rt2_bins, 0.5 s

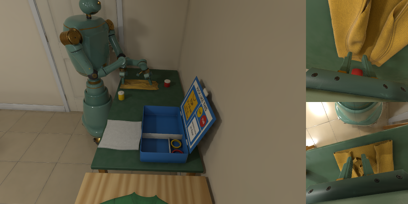R 310 43 796, 0 -6 -100, -32 95 -5, 25. L 566 135 800, 40 8 -91, -32 95 -6, 28. Base. Camera 1024 -1180 1597, -25 77 -59, 94 34 5

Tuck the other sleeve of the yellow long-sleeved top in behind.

0 128 129 142 133 130 128 190 123 141 144 133 137 128 191 128 128 128
